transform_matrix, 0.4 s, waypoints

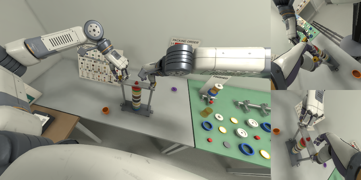R 456 48 303, 4 3 -100, 76 65 5, 46, tips 15 16 124, 24 77 125, 7 77 126, -10 40 66, -21 39 60. L 453 188 303, -1 0 -100, 18 98 0, 17, tips 18 -31 123, 24 -60 124, 7 -66 125, -10 -43 56, -22 -42 51. Base. Head 15 51. Camera 121 20 653, 61 16 -78, 26 -97 0
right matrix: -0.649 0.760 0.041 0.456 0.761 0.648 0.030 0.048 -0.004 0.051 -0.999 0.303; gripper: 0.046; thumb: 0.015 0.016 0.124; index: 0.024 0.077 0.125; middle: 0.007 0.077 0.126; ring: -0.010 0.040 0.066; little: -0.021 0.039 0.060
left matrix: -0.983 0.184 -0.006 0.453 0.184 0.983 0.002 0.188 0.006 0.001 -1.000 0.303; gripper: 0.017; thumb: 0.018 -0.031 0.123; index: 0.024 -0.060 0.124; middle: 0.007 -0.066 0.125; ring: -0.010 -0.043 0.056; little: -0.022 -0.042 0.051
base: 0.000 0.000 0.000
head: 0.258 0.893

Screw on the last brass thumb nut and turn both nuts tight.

right matrix: -0.649 0.760 0.040 0.476 0.761 0.648 0.030 0.007 -0.003 0.050 -0.999 0.303; ring: -0.010 0.040 0.065
left matrix: -0.986 0.167 0.004 0.457 0.167 0.986 0.002 0.187 -0.003 0.002 -1.000 0.303; gripper: 0.023; thumb: 0.019 -0.027 0.124; index: 0.023 -0.064 0.124; middle: 0.007 -0.070 0.125; ring: -0.011 -0.043 0.056
